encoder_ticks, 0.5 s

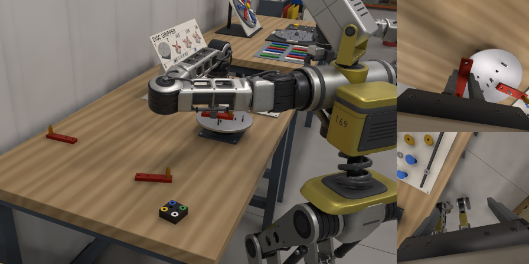R joints 113 51 -96 116 -72 94 -115, 378 -189 162, 0 0 -100, 0 -100 0, 110. L joints 81 80 -68 137 -81 101 -66, 289 285 113, 0 1 -100, 84 -55 -1, 24. Torso joints 336. Base. Camera -810 827 662, 81 -36 -45, -38 -92 5
3329,2626,950,3366,1224,3116,737,110,2974,2957,1276,3605,1125,3195,1300,24,336,0,0,2048

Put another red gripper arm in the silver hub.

3331,2625,952,3365,1227,3118,738,110,3017,2654,1238,3593,1124,3214,1468,0,334,0,0,2048
